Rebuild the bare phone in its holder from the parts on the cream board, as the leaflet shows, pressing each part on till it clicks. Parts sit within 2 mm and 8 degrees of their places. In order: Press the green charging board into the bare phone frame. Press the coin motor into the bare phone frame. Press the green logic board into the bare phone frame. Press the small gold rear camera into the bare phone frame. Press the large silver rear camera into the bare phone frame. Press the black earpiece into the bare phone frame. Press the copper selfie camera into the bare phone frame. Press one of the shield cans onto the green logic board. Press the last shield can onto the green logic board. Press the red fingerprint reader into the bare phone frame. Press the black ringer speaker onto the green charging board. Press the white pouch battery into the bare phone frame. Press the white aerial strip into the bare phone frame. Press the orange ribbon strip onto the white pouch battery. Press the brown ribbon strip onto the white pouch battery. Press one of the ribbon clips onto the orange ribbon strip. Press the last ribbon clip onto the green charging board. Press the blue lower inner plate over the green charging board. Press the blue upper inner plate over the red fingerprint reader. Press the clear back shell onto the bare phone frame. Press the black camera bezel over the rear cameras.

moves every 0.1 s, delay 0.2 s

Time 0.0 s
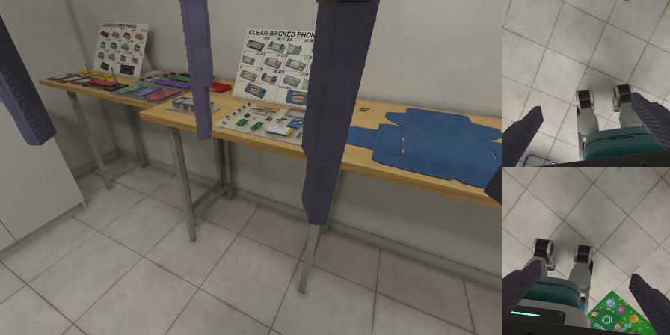C534 R527530282500600500600500508128e596483260 L471525298500600500600500508128e414478254 E496533

hold
R504500500
R511500501
R521500502
R530500503
R539500503e528517490
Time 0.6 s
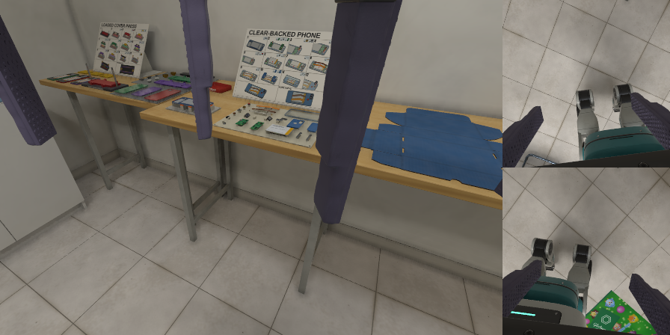C534 R532530282500600500600500508128e600485260 L471525298500600500600500508128e414478254 E496533

R547500504e531521487
R551500505e532524487
R552500505e529524486
R546500504e522516479
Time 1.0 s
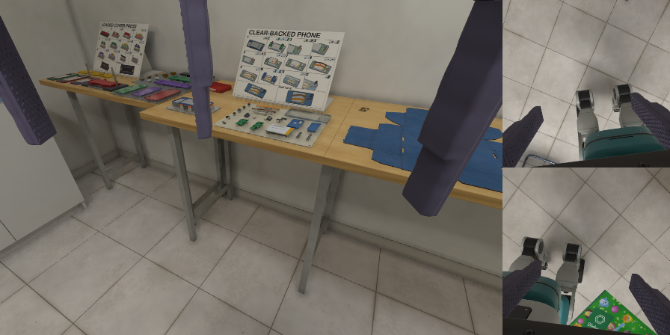C534 R551530284499600500600501508128e614494255 L471525298500600500600500508128e414478254 E496533

R538500503e514506473
R528499502e508500476
R519500502e504499484
R510501502e502499492
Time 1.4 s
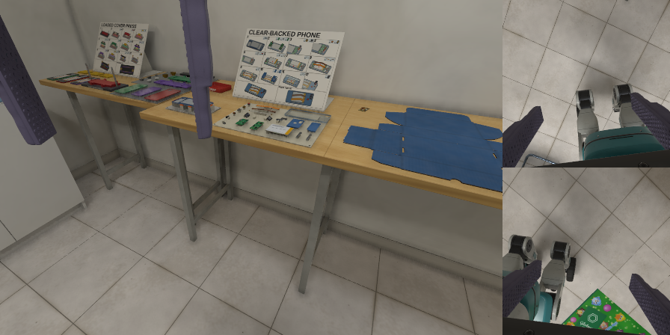C534 R568530285499600500600501508128e621499245 L471525298500600500600500508128e414478254 E496533

R504500501e500499497
hold
hold
hold
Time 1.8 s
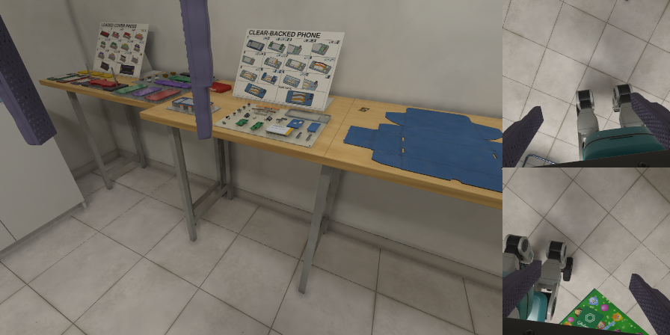C534 R571531286500600500600500508128e622499243 L471525298500600500600500508128e414478254 E496533

hold
L500499500
R499496500e500495500 L500495500e500495500
R500488500e500488500 L500489500e500488500
R500481500e500482500 L500482500e500482500
R500476500e499478500 L500476500e501479500
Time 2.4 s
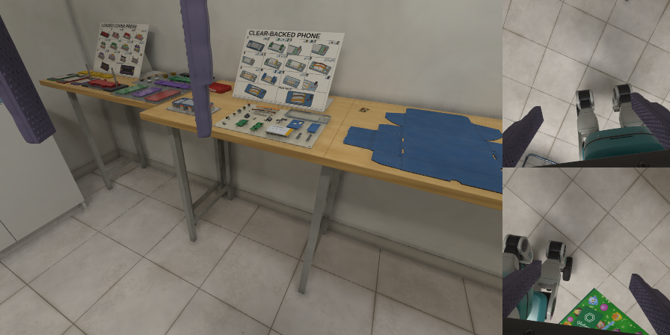C534 R571530286500600500600500508128e621498243 L471525298500600500600500508128e414478254 E496533

R500475500e499477500 L500474500e501478500
R500476500e499478500 L500477500e501479500
R500479500e500480500 L500480500e500480500
R500481501e501481500 L500481500e499480500
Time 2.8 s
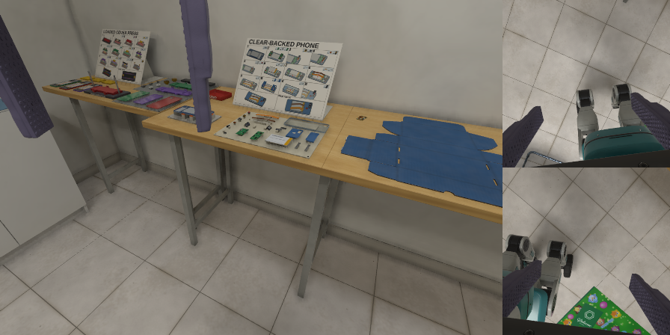C534 R571529286500600500600500508128e621499243 L471523299500600500600500508128e415479254 E496533

R500480501e500480500 L500479500e500479500
R500480500e500480500 L500480500e500480500
R500481499e501481500 L500481500e499480500
R500483500e502481499 L500483500e498480500
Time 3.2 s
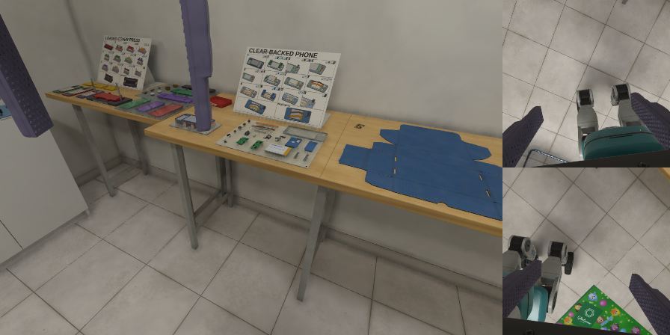C534 R571529286500600500600500508128e621498243 L471523298500600500600500508128e415478254 E496533

R500488500e502484499 L500488500e498483500
hold
hold
hold
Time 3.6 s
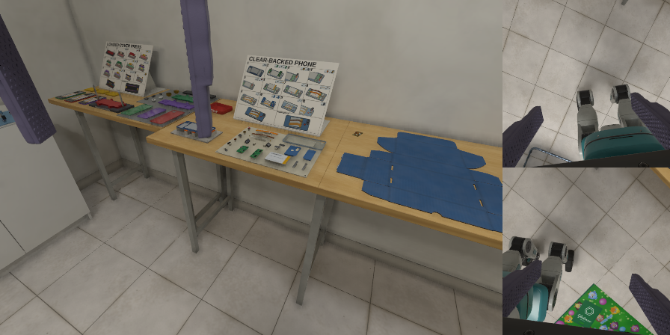C534 R571531286500600500600500508128e622499243 L471525298500600500600500508128e414478254 E496533

hold
hold
hold
B505500500
B512500501
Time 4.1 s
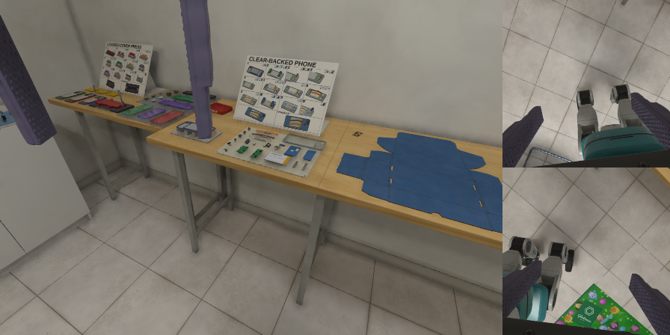C534 R571531286500600500600500508128e621498243 L471525299500600500600500508128e414478254 E496533

B521500501
B529500501
B537500502
B544500503
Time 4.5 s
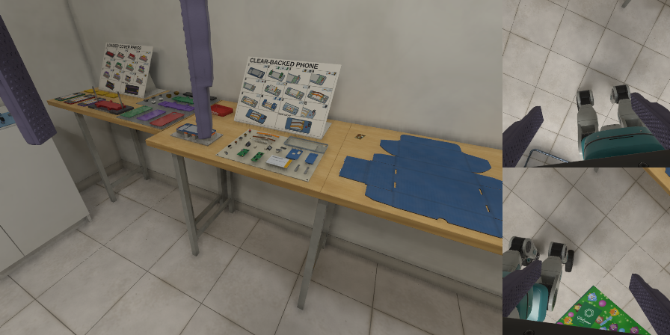C534 R571530286500600500600500508128e621498243 L471525299500600500600500508128e414478254 E496533

B550500503
B555500503
B560500503
B564500503
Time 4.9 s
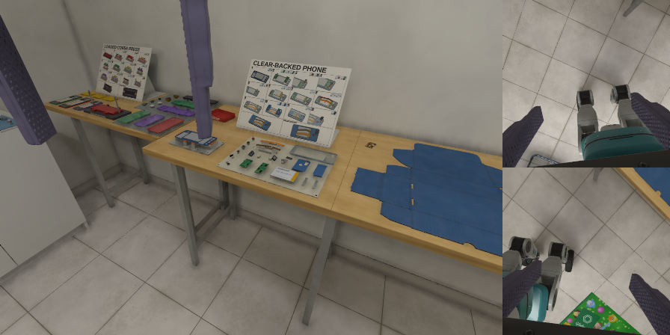C534 R571530286500600500600500508128e621498243 L471525299500600500600500508128e414478254 E496533

B566500503
B568501504
B570501504
B570500503
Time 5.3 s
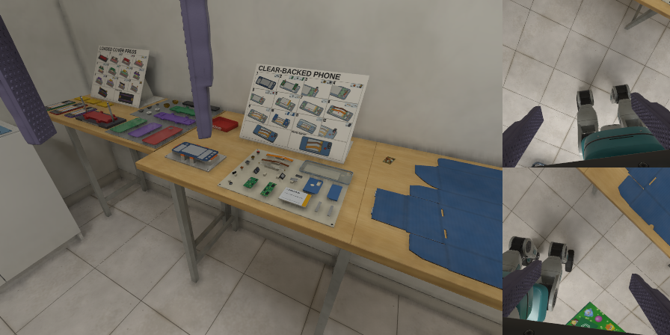C534 R571531286500600500600500508128e621498243 L471525299500600500600500508128e414478254 E496533

B569500503
B567500504
B564500504
B560500503
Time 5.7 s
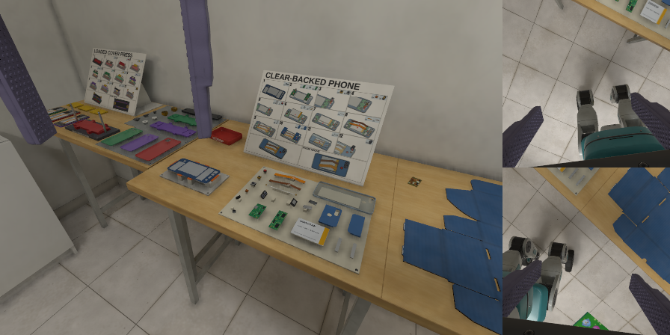C534 R571531286500600500600500508128e621498243 L471525299500600500600500508128e414478254 E496533

R500500500 B556500503
B551500503
B544500502
B537500502
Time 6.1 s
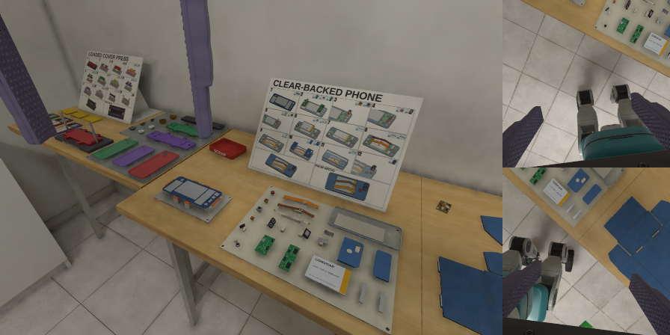C534 R571531286500600500600500508128e621498243 L471525298500600500600500508128e414478254 E496533

B530500501
B522500501
B514500501
hold
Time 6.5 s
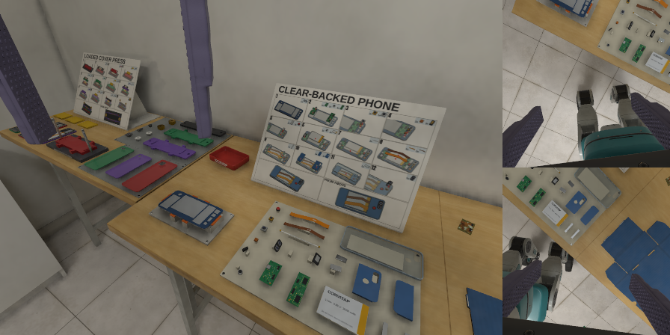C534 R571531286500600500600500508128e621498243 L471525298500600500600500508128e414478253 E496533

B501500494
B499500482
B500500469
B500500457
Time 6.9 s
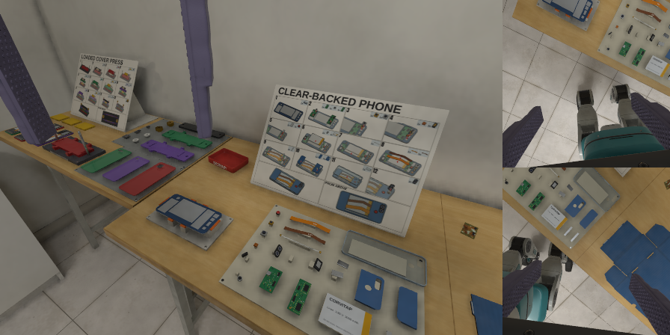C534 R571530286500600500600500508128e622498243 L471525298500600500600500508128e414478254 E496533

L501500500 B501500446
B501500437
L501500500 B500500431
B500500427
